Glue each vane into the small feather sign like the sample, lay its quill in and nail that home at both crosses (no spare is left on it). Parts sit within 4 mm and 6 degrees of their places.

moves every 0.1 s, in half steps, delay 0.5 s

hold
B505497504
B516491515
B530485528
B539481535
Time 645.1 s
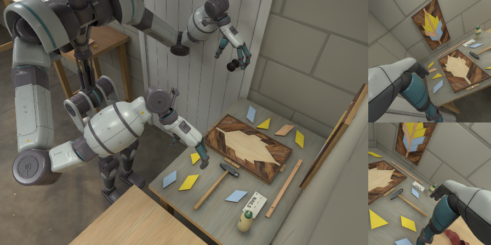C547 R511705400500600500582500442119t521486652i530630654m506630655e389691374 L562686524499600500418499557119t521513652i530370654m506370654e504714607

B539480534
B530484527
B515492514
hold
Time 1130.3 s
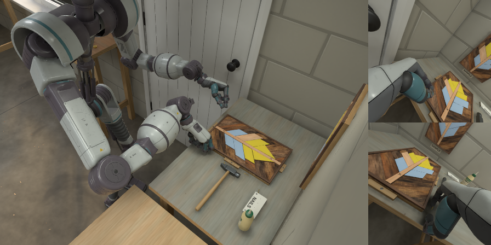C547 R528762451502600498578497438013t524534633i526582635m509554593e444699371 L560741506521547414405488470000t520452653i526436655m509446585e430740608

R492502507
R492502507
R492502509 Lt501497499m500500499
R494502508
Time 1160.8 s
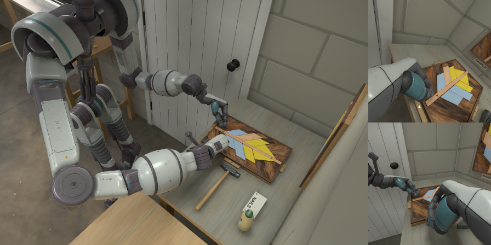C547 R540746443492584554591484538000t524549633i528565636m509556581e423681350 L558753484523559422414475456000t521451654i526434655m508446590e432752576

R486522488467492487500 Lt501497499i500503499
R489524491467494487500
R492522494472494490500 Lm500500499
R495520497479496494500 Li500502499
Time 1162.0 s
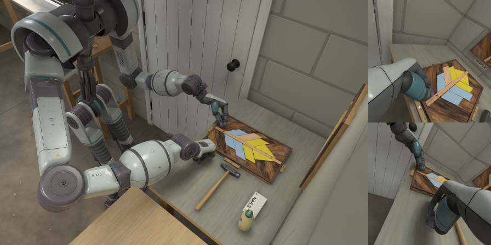C547 R532759431509599505584490554000t524549633i528565636m509556581e419676346 L557753484523559422414475456000t521450653i525433655m508446591e432752576

hold
Rt501502499i501497499
Rt500501500i500499500
Rt500499500i500501500
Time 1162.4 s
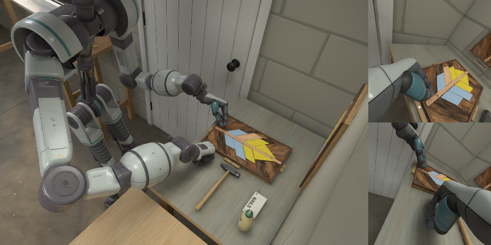C547 R532761431509599505583490554000t524549633i528565636m509556581e420677347 L558753484523559422414475456000t521450653i525433655m509446591e432752576

hold
Rt500498500i500502500m500500501
Rt500495500i499506500m500499506
Rt501492500i499509500m500500507
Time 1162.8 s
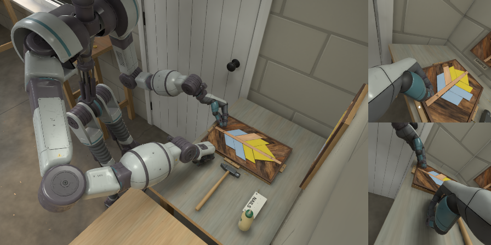C547 R532761431509599505584490554000t524549634i528565636m509556581e420676347 L558753484523559422414475456000t521450653i525433655m509446591e432752576

Rt500490500i498510500m499500507
Rt500494500i499507500m499499506 Lt500499500
hold
Rm500500502
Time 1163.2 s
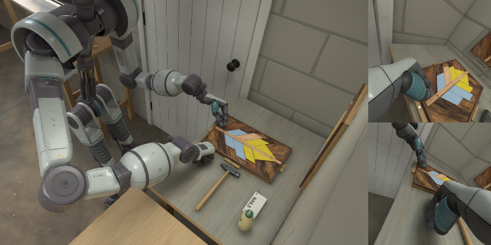C547 R532762431509599505583490554000t524547634i528568636m509555583e420677347 L558753484523559422414475456000t521450653i525433655m509446591e432752576

Rm500500501 Lt501498499
hold
hold
hold
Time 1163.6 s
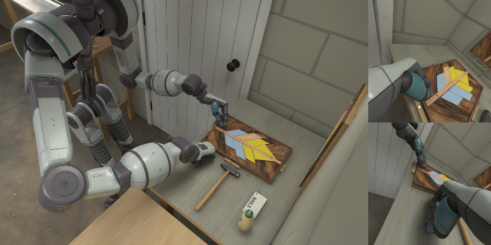C547 R532761431509599505583490554008t524538634i526578636m508554592e420677347 L558753484523559422414475456000t520450654i525433655m509446591e432752576

R497500503500506500500
R495500506500510500500
hold
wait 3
R499506498
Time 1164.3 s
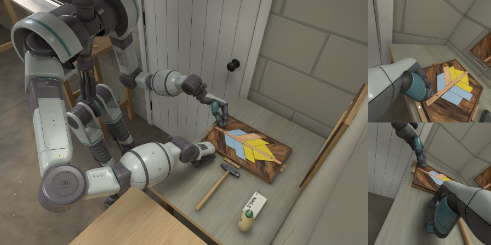C547 R532761431509599505585490552007t524538634i526578636m508554593e419678347 L558753484523559422414475456000t521450653i525433655m508446591e432752576

R498510499
hold
R500508500500502500500
hold
hold
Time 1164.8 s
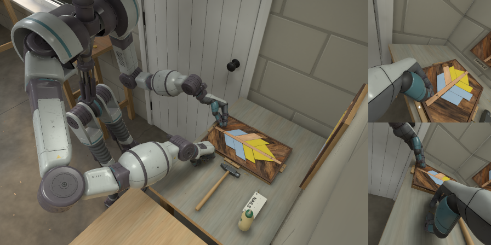C547 R532762431509599504586490550007t524538634i526578636m508554593e418679347 L558753484523559422414475456000t521450653i525433655m509446591e432752576

Rt501500502i500498500
Rt501503501i501495500
Ri501495500
Rt501503501i501494500
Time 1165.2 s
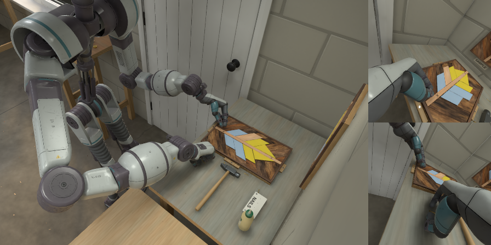C547 R531762431509599504586490550006t523539632i526578636m508554593e418679347 L557753484523559422414475456000t521450653i525433655m509446591e432752576

Rt500502501i500495500
Rt500502501i500495500
R500506500t500503501i500495500
Rt500503501i500495500
Rt500504501
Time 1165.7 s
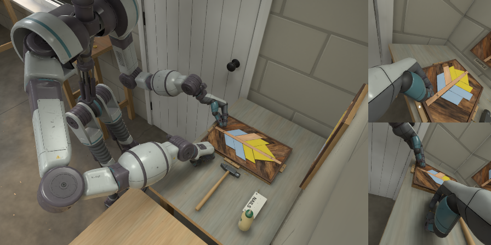C547 R531762431509599504586490550002t524542632i527574636m508554593e418679347 L557753484523559422414475456000t521450653i525433655m509446591e432752576

Rt500504500i500498500
Rt500504500
Rt500504500
Rt501500500
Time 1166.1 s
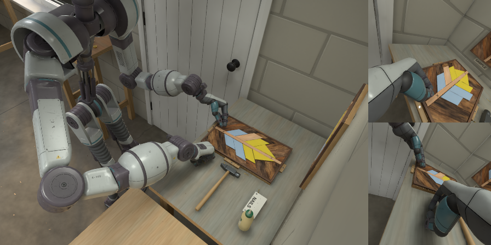C547 R531762431509599504586490550000t524545633i527567635m508554593e418679347 L557753484523559422414475456000t521450653i525433655m509446591e432752576

Rt501501499i501497499m500500498
Rm500499496
Rt501502499
Ri500497499m500500496
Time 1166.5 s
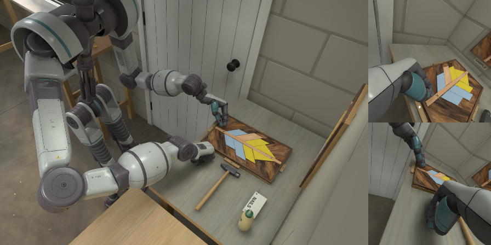C547 R531762431510599504586490550000t524548633i528566635m508554593e418679347 L557753484523559422414475456000t521450653i525433655m509446591e432752576

Rm500500496
hold
Rt500502499m500500496
hold
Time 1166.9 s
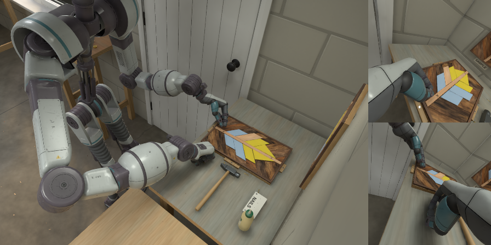C547 R532762431510599504586489550000t524548633i528565635m508554590e418679347 L558753484523559422414475456000t521450653i525433655m509446591e432752576

R499504498
R499500498m500501498
R499494498
R500486500m500501498
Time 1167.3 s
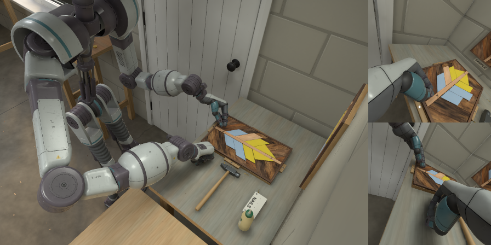C547 R532762431510599504586489550000t524548632i528565635m508553585e418679347 L557753484523559422414475456000t521450653i525433655m508446591e432752576

R500482500t500503500
R500482500t500503499
R500482500i501497498
R500480500t501502500i501498499m500500501
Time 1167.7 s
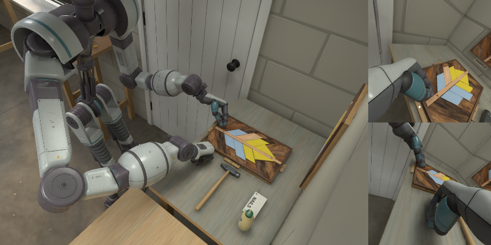C547 R531762431509599504586490550000t524548632i528564635m508554582e418679347 L557753484523559422414475456000t521450653i525433655m508446591e432752576

R500478500m500500502
R500476500
R500476500i500498499m500500502
R500484500
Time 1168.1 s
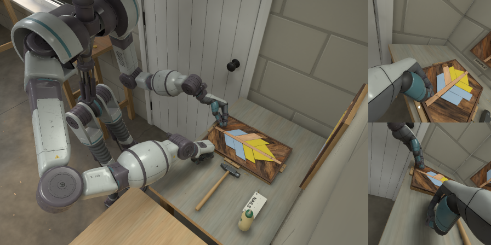C547 R532758431510599504586489550000t524549633i528564635m508555581e418677346 L558753484523559422414475456000t521450653i525433655m509446591e432752576

Rt500502499
hold
hold
R500520500i500497498
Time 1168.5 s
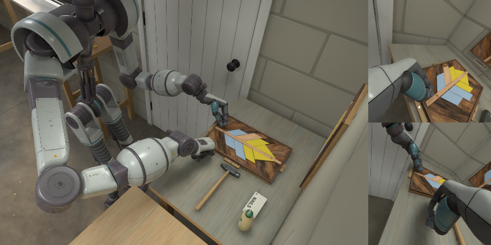C547 R532753431510599504586490550000t524549633i529565636m508555582e417675345 L558753484523559422414475456000t521450653i525433655m508446591e432752576

R500538500
R498544501t501503499m500500499e504516507
R500534500t501502499
R500526500m500500501
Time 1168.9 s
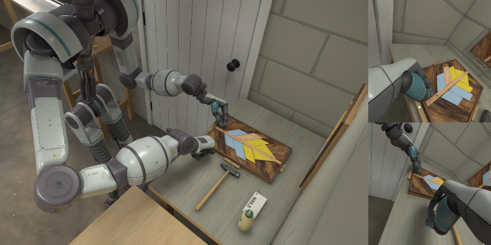C547 R532752431510599504586490550000t524549633i528565636m508555583e417675345 L558753484523559422414475456000t521450653i525433655m508446591e432752576

R498518501t500501499i500498499m500500501
Rt500501500i500499500
R500502500t500499500i500501500m500500499
Ri500502500m500500499
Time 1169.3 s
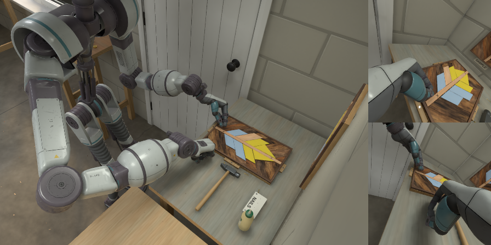C547 R532759431510599504586490550000t524549633i528565636m508555583e418678347 L558753484523559422414475456000t521450653i525433655m509446591e432752576

Rt500495500i499506500m500499504
Rt500492501i499509500m500498505
Rt500490500i499511500m500498505
Rt500492501m500499504
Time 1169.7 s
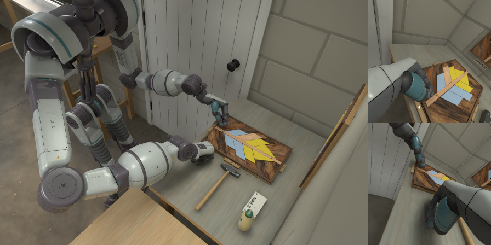C547 R531762431510599504586490550000t524549633i528564636m508555584e418679347 L558753484523559422414475456000t521450653i525433655m509446591e432752576

Rt500494500m500502505
Rt500497500m500502504
hold
hold
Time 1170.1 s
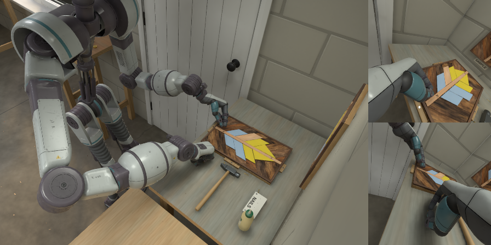C547 R532762431510599504586490550000t524543634i527572636m508553587e418679347 L558753484523559422414475456000t521450653i525433655m508446591e432752576

R495502504500504500500
R492502507499508498500
R492502507
R496502501500504500500t501500500
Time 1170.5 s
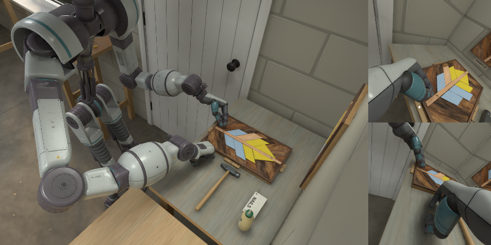C547 R532762431510599504586490550009t524536633i527578636m508554592e418679347 L558753484523559422414475456000t521450653i525433655m508446591e432752576

hold
R502502499500500500500
hold
R501504502
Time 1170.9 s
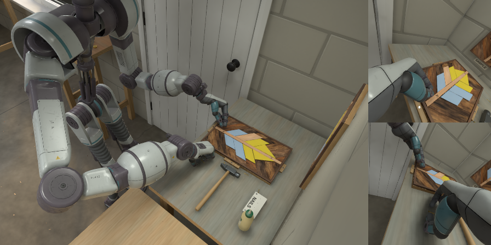C547 R530762432510599504588489547009t524536633i527578636m508554593e416681347 L558753484523559422414475456000t521450653i525433655m508446591e432752576

R501508502t500501501
hold
Rt500501501
hold
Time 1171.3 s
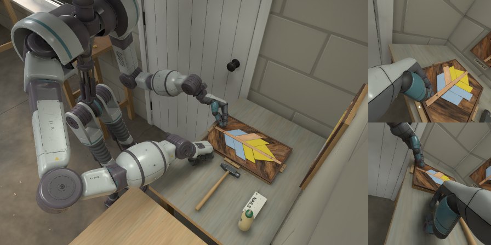C547 R530762432510599504588489546010t525536633i527578636m508554593e416682348 L557753484523559422414475456000t521450653i525433655m509446591e432752576

Rt500500502
Rt500501501i500498499
Rt500504501i500495500
Ri500495500
R502506499i500495500
Rt501503501i501495500
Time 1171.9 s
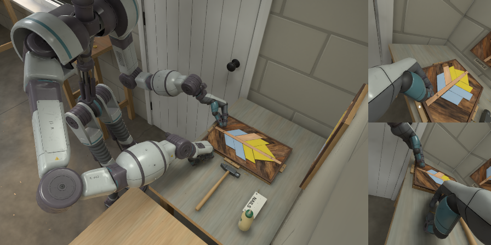C547 R530762432510599504588490546009t524537633i527578636m508554593e416682348 L557753484523559422414475456000t521450653i525433655m508446591e432752576

Rt500503501i500495500
Rt500503501i500495500
Rt500503501i501495500
Rt500504500
Rt500504500
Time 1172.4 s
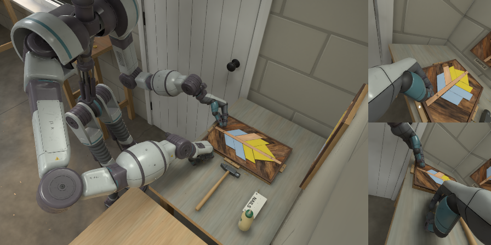C547 R530762432510599504588490546002t524541633i527572635m508554593e416682348 L557753484523559422414475456000t521450653i525433655m509446591e432752576

Rt500504500
Rt500504500
Rt500499500
Rt501501499i500498499m500500499
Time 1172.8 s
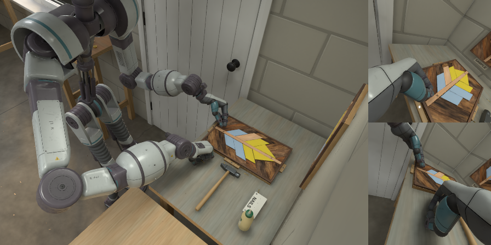C547 R530762432510599504588489546000t524544633i528566636m508554593e416682348 L557753484523559422414475456000t521450653i525433655m508446591e432752576

Rt501502498i500496498m500499496
Rt501503499
Rm500500496
Rm500500496
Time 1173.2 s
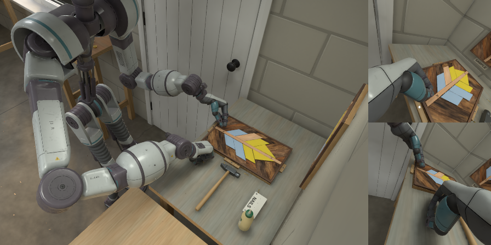C547 R530762432510599504588489546000t524548633i528565635m508554593e416682348 L557753484523559422414475456000t521450653i525433655m509446591e432752576

Rm500500496
Rm500500496
hold
Rm500500497
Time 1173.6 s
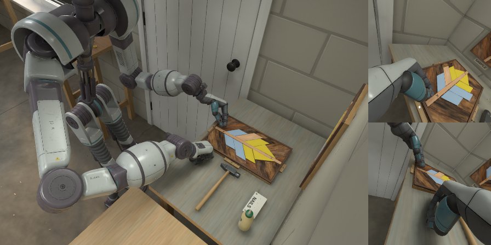C547 R530762432510599504588489546000t524548632i528564635m509554589e416682348 L558753484523559422414475456000t521450653i525433655m508446591e432752576

R499498498
R499492498m500501498
R500486500
R500482500t500502500i500498499m500501500
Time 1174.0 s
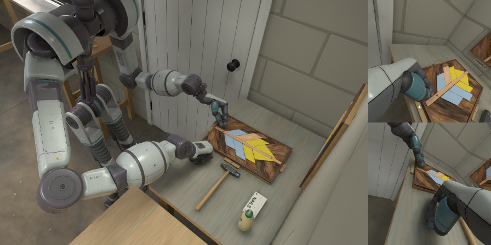C547 R530762432510599504588489546000t524548632i528565635m509554584e416682348 L557753484523559422414475456000t521450653i525433655m508446591e432752576

R500482500t500501500m500500502
R500482500m500500503
R500480500
R500478500
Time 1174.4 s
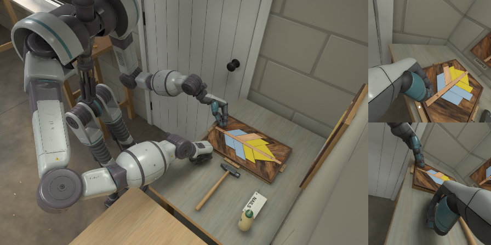C547 R530761432510599504588489546000t524548633i528564635m509555581e416681347 L558753484523559422414475456000t521450653i525433655m509446591e432752576

R500476500m500500501
R500476500
R500484500
hold
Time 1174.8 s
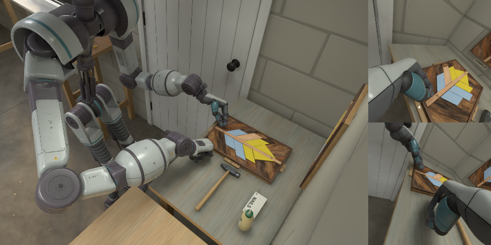C547 R530757432510599504588489546000t524548633i528564635m509555584e416679347 L558753484523559422414475456000t521450653i525433655m508446591e432752576

Rt500502499
hold
hold
R500500500500492500500t500500499i500500499m500500501e507484496
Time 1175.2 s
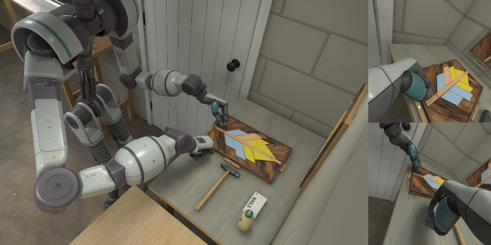C547 R530752432510599504588489546000t524548633i528564635m509555585e416677346 L558753484523559422414475456000t521450653i525433655m508446591e432752576

R501500502500482500500t500496500i499507500m500500503e513472494
R501498502500474500500t500492501i498512500
R499500502501468502500t500492501i498512501m500500503
R498500501501464502500i499507500m500500503
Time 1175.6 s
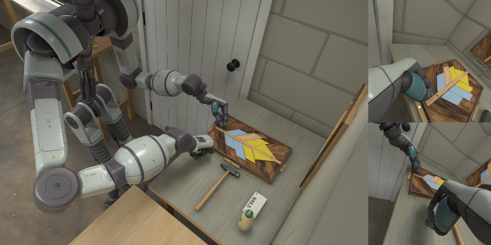C547 R530752432510599504588489546000t524548633i528564635m509555585e416677346 L558753484523559422414475456000t521450653i525433655m508446591e432752576

R500498500500462500500m500500503
R500498500500462500500m500500504
R498498501501464502500e526486505
R499500502501464502500
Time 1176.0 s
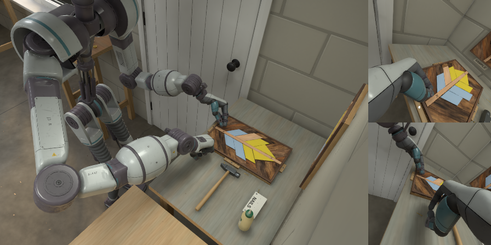C547 R530751433510599505581489558001t524542633i527573635m509555587e419670345 L558753484523559422414475456000t521450653i525433655m508446591e432752576

R501500504501462502500
R499502504501462502500
R499500502500464500500
R499502502500464500500e527510515
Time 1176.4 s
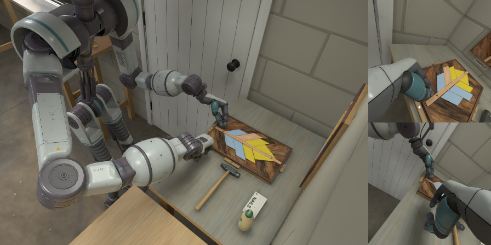C547 R530751433508599507561490578007t524539633i526578635m509555592e425665345 L558753484523559422414475456000t521450653i525433655m508446591e432752576

R499500502501462502500
R499500504501462502500
R499504504498464501500
R499504504498464501500
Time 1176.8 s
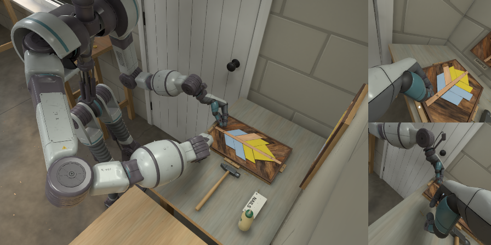C547 R529751434505599509538490592007t524539633i526578635m509555593e429669347 L558753484523559422414475456000t521450653i525433655m509446591e432752576

R499504502499464502500e542502521
R499504502499462502500
R499504504498462501500
R499504504500464500500
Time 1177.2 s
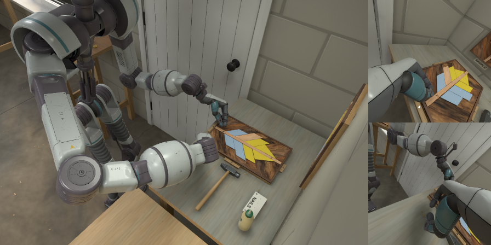C547 R529751434502599510511490599007t524539633i526578635m509555593e435671351 L558753484523559423414475456000t521450653i525433655m509446591e432752576

R499504504500464500500e541498525
R499506504498464501500
R499506504498464501500
R497510505499464502500
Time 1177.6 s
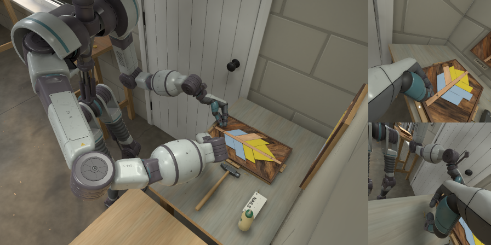C547 R528752435499600510483490598007t524539633i526578635m509555593e443672356 L558753484523559422414475456000t521450653i525433655m509446591e432752576

R497508505499462502500
R500506506498462501500e542494529
R499506504498464501500
R497506505498464501500
